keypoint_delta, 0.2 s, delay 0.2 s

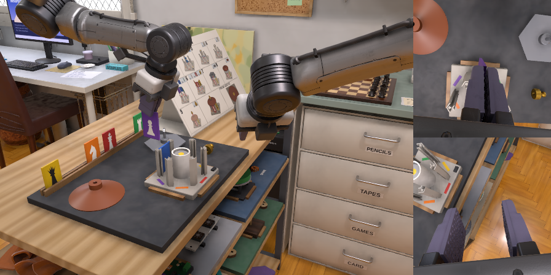R 92 305 673, -6 74 67, 100 0 9, 44. L -143 311 817, -36 91 22, 52 0 85, 3. Base. Camera 513, -1 43 90, 100 2 0

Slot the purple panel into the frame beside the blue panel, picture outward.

R500500500 L512501454521500517518500531 B500500500
